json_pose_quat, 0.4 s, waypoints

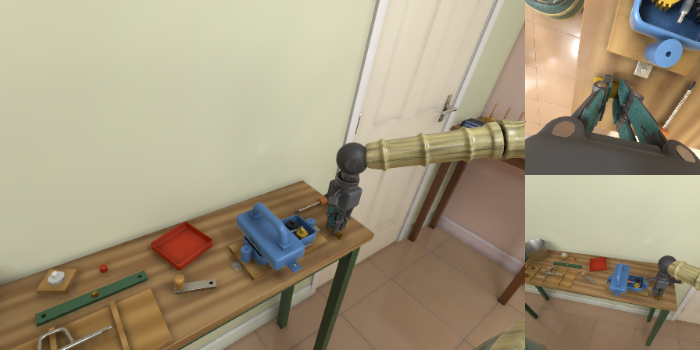R 603 -455 896, 0 -1 -100, 100 -5 0, 12. Base. Camera 191 196 1514, 65 -54 -53, -60 -80 7
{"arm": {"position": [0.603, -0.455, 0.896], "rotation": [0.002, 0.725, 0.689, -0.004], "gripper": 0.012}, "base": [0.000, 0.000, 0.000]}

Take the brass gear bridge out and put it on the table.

{"arm": {"position": [0.603, -0.455, 0.893], "gripper": 0.008}}
